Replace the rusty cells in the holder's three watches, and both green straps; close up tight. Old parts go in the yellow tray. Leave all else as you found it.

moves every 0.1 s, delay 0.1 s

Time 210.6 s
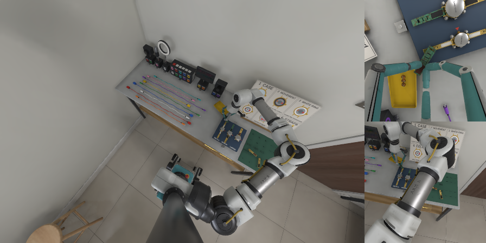C568 R582721353499600499403499476005t500486699i505504697m496504697e608633269

R482500555501480499500
R485502546501480499500
R487505538501480500500
R491509527501479500500i495496498
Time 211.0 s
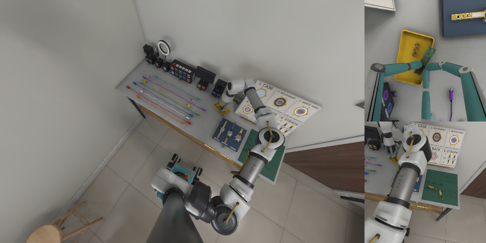C569 R578722368500600499410499457005t500486699i505504697m496504697e594638283

R494511517501480500500
R497508507501486499500
hold
R498500500
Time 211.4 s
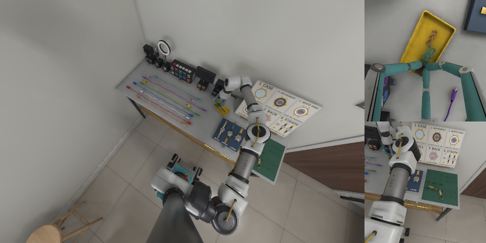C569 R576725374500600499420499440005t500486699i505504697m496505697e589642286

hold
hold
R498501499
R498503500
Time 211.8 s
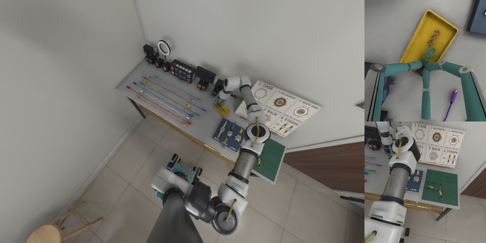C569 R576726375500600500421500439005t500486699i505504697m496505697e589642286

R498507500
R499511500
R499511499
R499509499
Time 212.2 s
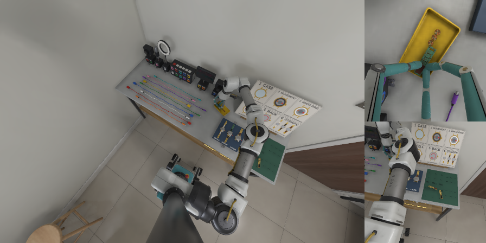C569 R576729375500600500421500439005t500486699i505504697m496505697e589644287

R499505499
Rm505495498
R499501499t500504499i499498499m501497499
Rt500499500i506502501m493501501
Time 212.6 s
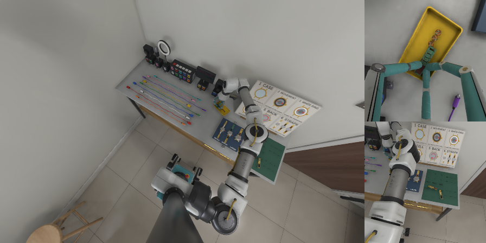C569 R576730375500600500421500439006t500486698i506505697m495505698e589645287

Rt500496501i510504502m488504502
Rt500495501i511505502m488505502
Rt500494502i506503502
Rt500494502i502501501m498501500
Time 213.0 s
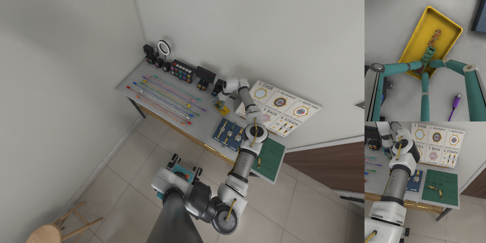C569 R576730375500600500421500439024t500483699i517510700m483510700e589645287

Rt500494502
hold
hold
hold
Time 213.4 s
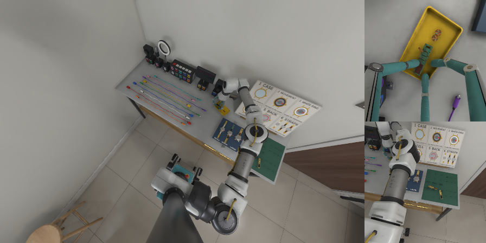C569 R576731375500600500421500439026t500479700i516509700m483509699e589645287

Rt500499500
hold
Rt500501500
hold
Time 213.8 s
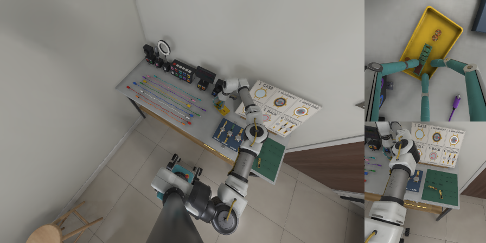C569 R576731375500600500421500439026t500480700i516509700m483509699e589645287

hold
R500493497
R501486494
R506481485500499500500t500501500
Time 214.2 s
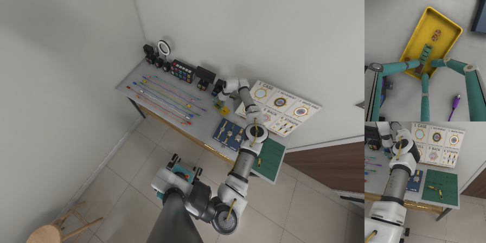C569 R577728374500600500421500439026t500480700i516509700m483509699e590644286

R512480475
R520484462
R526489452500499500500
R531494442500498501500e550485452
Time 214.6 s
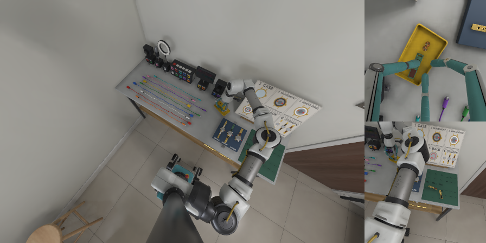C569 R583724364501600500421501438025t500481700i516509700m483509699e602638276

R534496435e550487446
R537498431499498501500
R537498430
R538499430499498500500
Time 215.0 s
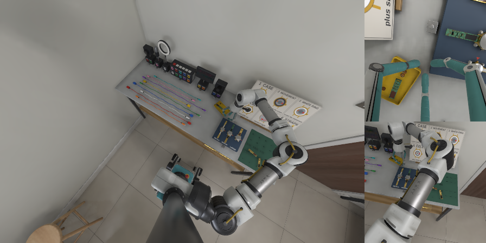C569 R595723342500600501423500436025t500481700i516509700m483509699e618633257

R537499430
R537499430
R537498430499499500500
R538499430499498500500e521505429
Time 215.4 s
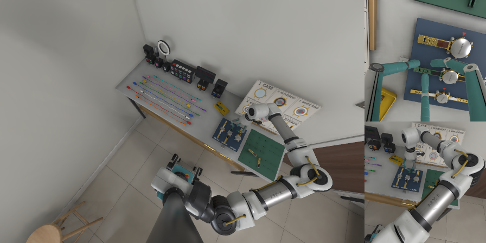C568 R607723319500600501424500435025t500481700i516509700m483509699e629633233

R538499430e516504428
R537499430e512509425
R536498432499499500500e507511428
R534499436499498500500
